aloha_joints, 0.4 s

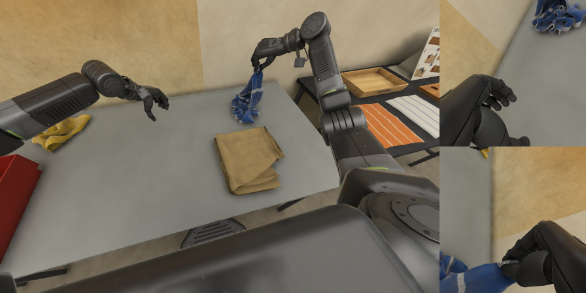R joints 63 38 -20 66 77 -78 -66, 641 -329 267, 43 2 -90, 39 90 21, 0, tips 15 39 125, 22 51 126, 4 50 127, -12 47 122, -28 49 109. L joints 87 38 -87 90 77 -55 16, 565 104 183, 0 0 -100, -78 63 0, 58, tips 15 -10 124, 21 -83 125, 4 -83 125, -13 -83 122, -27 -86 109. Torso joints 316. Base. Head -14 54. Camera 76 -19 595, 54 -14 -83, -25 -97 1
[1.523, 0.657, -1.517, 1.565, 1.343, -0.952, 0.283, 0.60, 0.015, -0.010, 0.124, 0.021, -0.083, 0.125, 0.004, -0.083, 0.125, -0.013, -0.083, 0.122, -0.027, -0.086, 0.109, 1.097, 0.664, -0.354, 1.154, 1.347, -1.366, -1.146, 0.00, 0.015, 0.039, 0.125, 0.022, 0.051, 0.126, 0.004, 0.050, 0.127, -0.012, 0.047, 0.122, -0.028, 0.049, 0.109, 0.316, 0.000, 0.000, 0.000, -0.249, 0.950]

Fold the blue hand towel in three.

[1.522, 0.657, -1.517, 1.566, 1.343, -0.951, 0.283, 0.60, 0.015, -0.010, 0.124, 0.021, -0.083, 0.125, 0.004, -0.084, 0.125, -0.013, -0.083, 0.122, -0.028, -0.085, 0.109, 1.170, 0.651, -0.308, 1.190, 1.407, -1.325, -1.038, 0.00, 0.021, 0.083, 0.100, 0.018, 0.025, 0.113, 0.006, 0.036, 0.118, -0.012, 0.047, 0.122, -0.028, 0.050, 0.109, 0.316, 0.000, 0.000, 0.000, -0.249, 0.950]
